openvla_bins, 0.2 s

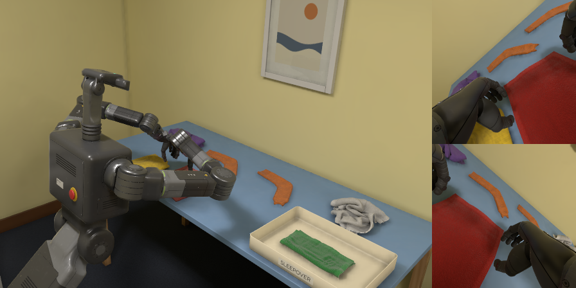R -82 131 1826, -3 92 40, 74 -24 63, 43, tips 15 18 124, 21 76 126, 4 76 125, -13 77 122, -28 78 110. L -218 65 1964, -3 92 39, -74 25 -63, 43, tips 15 -18 125, 21 -76 125, 4 -76 125, -13 -77 121, -28 -79 109. Base. Camera 1721, 3 -92 -40

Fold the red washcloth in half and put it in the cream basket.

125 146 138 127 131 129 115 128 128 128 128 128 128 128 128 128 128 128 128 128 128 128 127 146 140 128 130 129 116 128 128 128 128 128 128 128 128 128 128 128 128 128 128 128 128 128 128
